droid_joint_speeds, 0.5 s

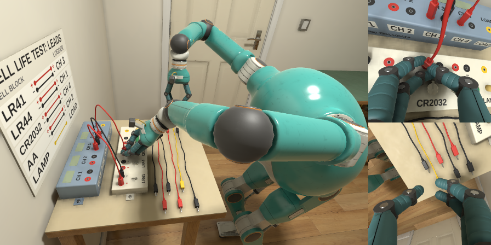R joints 142 88 -95 124 -65 79 -92, 423 -198 122, -1 13 -99, 91 -42 -6, 18, tips 0 -18 145, 12 17 147, -12 17 146. L joints 135 48 -104 107 -126 58 20, 619 -1 50, 66 -17 -73, -2 -98 22, 0, tips 0 5 142, 12 -14 147, -12 4 143. Torso joints 322. Base. Camera 553 550 526, -18 -82 -55, -98 16 8

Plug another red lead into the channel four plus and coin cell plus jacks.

[-0.01, 0.00, 0.00, 0.00, 0.00, -0.01, 0.00, 0.86, 0.000, 0.000, 0.000, 0.000, 0.000, 0.000, 0.000, 0.000, 0.000, -0.03, -0.03, -0.04, -0.01, -0.06, -0.03, 0.05, 1.00, 0.000, 0.001, 0.003, 0.000, 0.002, -0.001, 0.000, 0.000, 0.000, 0.002, 0.000, 0.000, 0.000]
